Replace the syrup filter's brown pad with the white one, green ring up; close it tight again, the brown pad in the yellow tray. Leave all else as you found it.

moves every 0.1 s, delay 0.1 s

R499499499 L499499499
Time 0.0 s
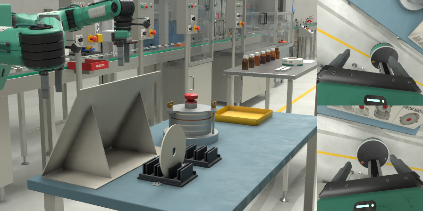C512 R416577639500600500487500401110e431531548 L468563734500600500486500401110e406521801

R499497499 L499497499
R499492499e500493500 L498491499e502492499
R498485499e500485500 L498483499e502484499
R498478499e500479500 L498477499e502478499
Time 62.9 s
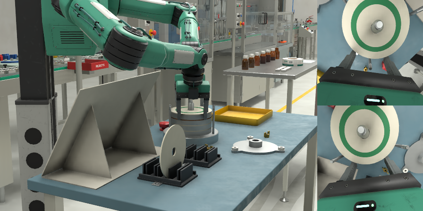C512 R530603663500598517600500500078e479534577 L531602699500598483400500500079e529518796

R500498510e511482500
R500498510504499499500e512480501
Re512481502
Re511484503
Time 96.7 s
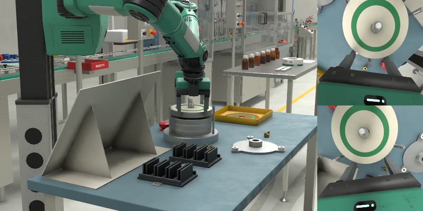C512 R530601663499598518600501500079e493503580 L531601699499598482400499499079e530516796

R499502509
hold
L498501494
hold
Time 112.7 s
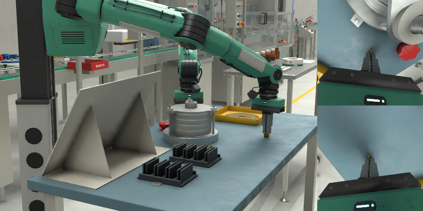C512 R600622685500600500423500564003e527526642 L532622723500600500400500491003e527523805

hold
hold
R498489500 L499492500e501494501
R495477499500498500500 L499484500e502488502
R488463496500494500500 L499474500500502500500e502484505
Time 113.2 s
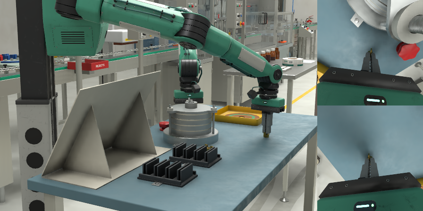C512 R600621685500600500423500564003e527525641 L532620723500600500400500491003e527522805

R480454494500490500500 L498466499500503500500e502481506
R474446492501488500500 L499457499500505500500e503473505
R468444490501486501500e491460463 L499452498500506500500
R462450487500485501500e487463463 L498451494500507500500
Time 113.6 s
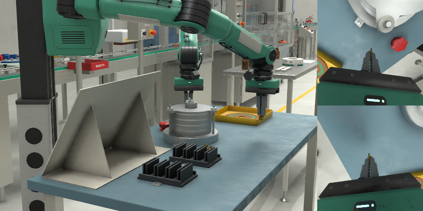C512 R593602682501600500415501553003e526511626 L532606723500600500400500496003e528513807

R456458486500485501500 L497453487500508500500
R451473484500486501500 L495462477500508500500
R449484483500486501500 L495472468500507500500
R449494482500487501500 L495484465500506500500
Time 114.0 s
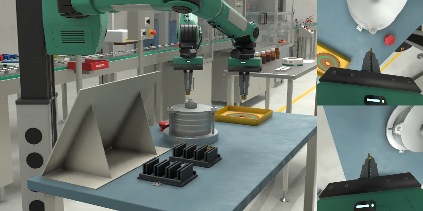C512 R574584676501600500406501533003e518497608 L531586717500600499400500508003e529501805

R452498484500489501500 L495492468500505500500
R463499489500492501500 L495498476500504500500
R475499494500495501500 L496499485
R487499498499497500500e496496496 L498499494
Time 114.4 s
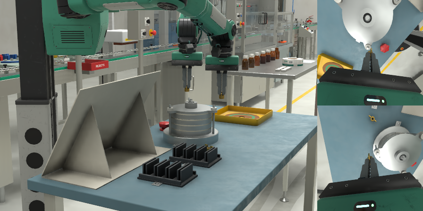C512 R555583669501600500401500517003e508495594 L529582703500600500401500516003e531500792

R495499500 Le500500496
L500499502500501500500
L499499501
hold
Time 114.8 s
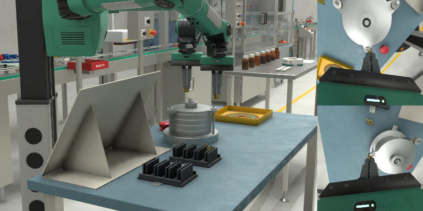C512 R552582668500600500401501514003e507494593 L529582701500600500401500517003e531500790

hold
hold
R499499503
L499499502
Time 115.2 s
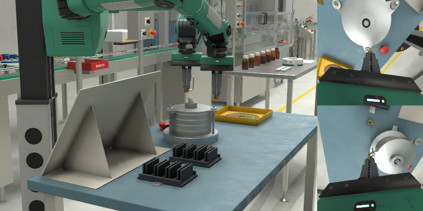C512 R551583668500600500401500514003e507494593 L528582701500600500401500517003e531500790

hold
R499499501
hold
hold
R495505504 L503505503
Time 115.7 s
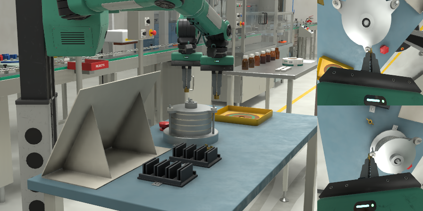C512 R552583668500600500401500514003e507494593 L528582701500600500401500517003e531500790

R492511507 L507511505
R494513506 L505513505
R498511503 L501511503
R498509501 L499509501
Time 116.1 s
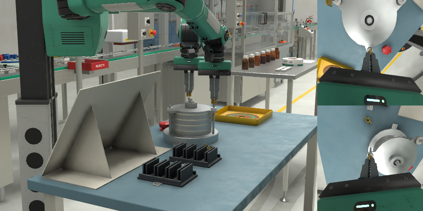C512 R550588670500600500401500514003e508496594 L531587703500600500401499517003e531503791

R498507501500504500500 L499507500500503499500
R499505501501522500500 L499505501500522499500
R500502501501541500500 L498501501500541500500e500498498
R499502501500549500500 L498501501500549500500
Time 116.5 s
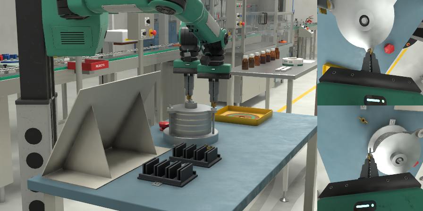C512 R549590670500600500407500537003e509498595 L531589702501600500408501539003e531505790

R499502501500551500500 L498501501500551500500
R499501501500552500500e500503500 L498501501500552500500e500499500
R499501501500552500500 L498500501500552500500
R499499501500552500500 L498498501500552500500e500497498
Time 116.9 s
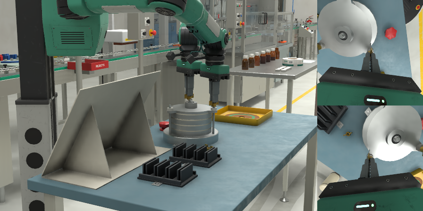C512 R550590670500600500459500591003e508499594 L531589702501600500462500592003e531503790

R499497501500548500500 L498496501500548500500
R499497501500529500500 L498496501500530500500
R499496501500510500500
hold
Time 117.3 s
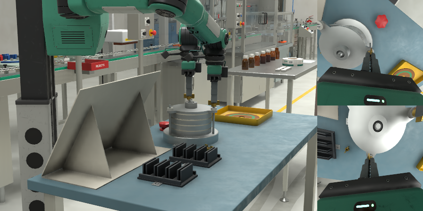C512 R550590670500600500514500599003e508500594 L531589702500600500517500599003e531502790

hold
R499497501500500500536 L498496501500500500536
hold
hold
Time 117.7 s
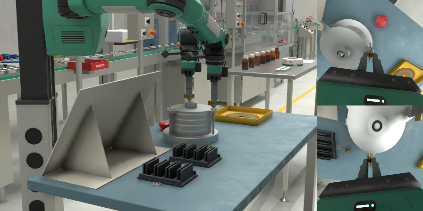C512 R550589670500600500514500599022e508500594 L531588702500600500517500599027e531502790

R499499501 L500500502
hold
hold
hold
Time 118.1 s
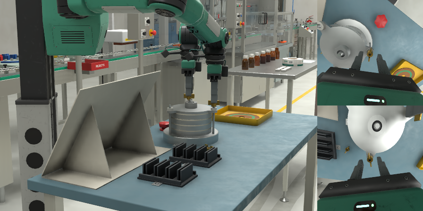C512 R550589670500600500514500599039e508500594 L531588703500600500517500599039e531502790

R498500498 L499501505
R499502494 L498502508
R507502492 L490501510
R515500490 L483500512e500497508
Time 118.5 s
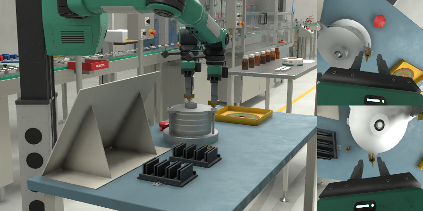C512 R550590668500600500514500599039e507500593 L530589705500600500517500599039e531502791

R510499484 L488499518e499496515
R499499479 L499499523e498498521
R486499483 L512499518e499499516
R478499492 L520500509e500501507
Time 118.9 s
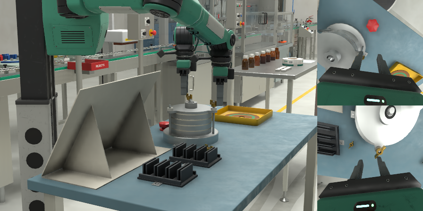C512 R552590660500600500514500599039e503500588 L529589713500600500517500599039e531500799

R475499502 L523500499e501503497
R476500509 L522499492e501503490
R487500518 L512499483e502503482
R499499524 L498499478
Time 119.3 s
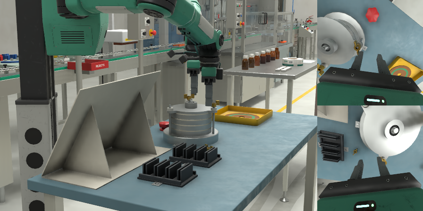C512 R544590663500600500515500599038e502500587 L537589709500600500517500599038e531501795

R511499520e518499519 L487499483
R519499512 L479499492
R523498501 L474499502
R522498493 L474500510
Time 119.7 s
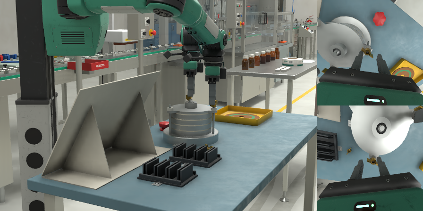C512 R549590668499600500514500599039e507500593 L531589704500600500517500599039e531501791

R511499483 L485500519
R499499477 L498499524
R488499482 L511499519e498498517
R479499492 L520499510e500498507
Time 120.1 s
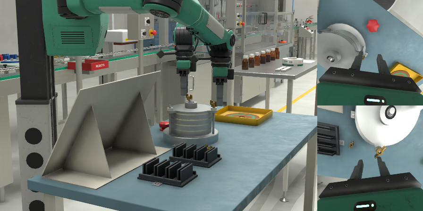C512 R553590660500600500514500599040e505500590 L527590712500600499517501599040e531501797

R475500502 L524500500e501501498
R476500509 L522500493e502503492
R486499518 L512499483e503502482
R498499524 L500499478
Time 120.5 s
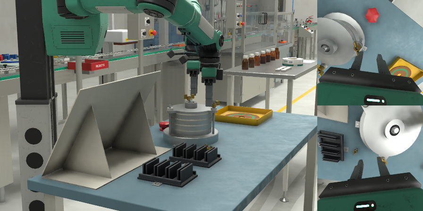C512 R544590663500600500515500599039e502500588 L537590709499600500517500599038e531501795

R510499520 L488499483
R519499512 L479499492
R523499502 L474499501
R523498494e504500504 L474499509
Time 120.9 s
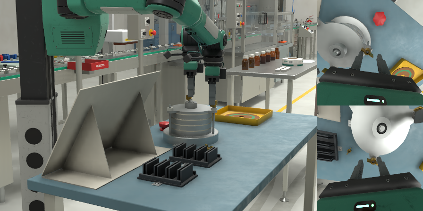C512 R551591668500600500514500599039e507501593 L530590705500600500517500599039e531501791

R512498484e496499495 L485500519
R500499478e489498488 L498500524e499501512
R488500482 L510500519e499500517
R479500491 L520499511e499502511
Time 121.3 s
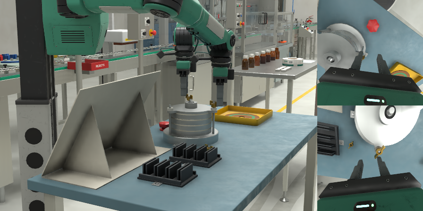C512 R553590661500600500514500599040e505500590 L527590711500600500517500599040e531500796

R474500501 L524499501e500503502
R476500508 L523499493e502503491
R485499518 L513499484e503502482
R497499524 L500499478
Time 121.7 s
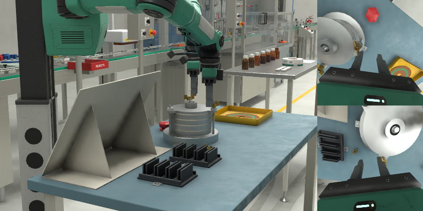C512 R544591662500600500515500599039e501500586 L537590710500600500517500599039e531501798

R509499520 L488499483
R519499513 L478500492
R523498503 L474500501
R522498494e505499504 L474500508
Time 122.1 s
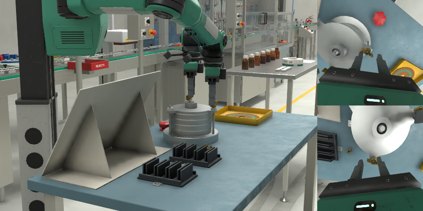C512 R549591668499600500514500599039e507501592 L532590704500600500517500599039e531501791

R512499484e497499495 L485499517
R501499478e490500488 L497499523
R489499482e487500485 L509500520
R479499490e488498488 L520500512e499502508
